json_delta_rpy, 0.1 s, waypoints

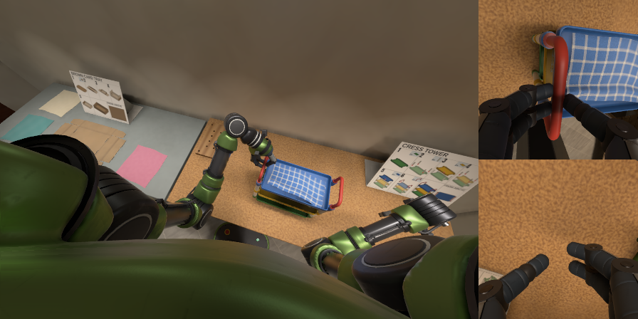R 332 -584 212, 0 0 -100, -37 93 0, 20, tips 0 -19 145, 12 18 147, -12 18 147. L 410 -25 315, -4 -27 -96, -14 -95 27, 8, tips 0 12 145, 12 -13 146, -12 -12 147. Base. Camera 95 13 925, 45 10 -89, 22 -97 0

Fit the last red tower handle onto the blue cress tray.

{"right": {"position": {"x": 0.2, "y": 0.0, "z": 0.2}, "rotation": {"roll": -0.1, "pitch": 0.3, "yaw": 0.2}, "thumb": {"thumb_x": 0.0, "thumb_y": -0.1, "thumb_z": 0.0}, "index": {"index_x": 0.0, "index_y": -0.6, "index_z": -0.8}, "middle": {"middle_x": 0.0, "middle_y": 0.8, "middle_z": -0.9}}, "left": {"position": {"x": -0.1, "y": 0.0, "z": -3.2}, "rotation": {"roll": -0.2, "pitch": -0.1, "yaw": -0.1}, "grip": 0.00, "thumb": {"thumb_x": 0.0, "thumb_y": -12.4, "thumb_z": -5.3}, "index": {"index_x": 0.0, "index_y": 10.7, "index_z": -4.6}, "middle": {"middle_x": 0.0, "middle_y": 11.8, "middle_z": -4.8}}, "base": {"forward": 0.1, "left": 0.4, "turn_left": 0.0}}
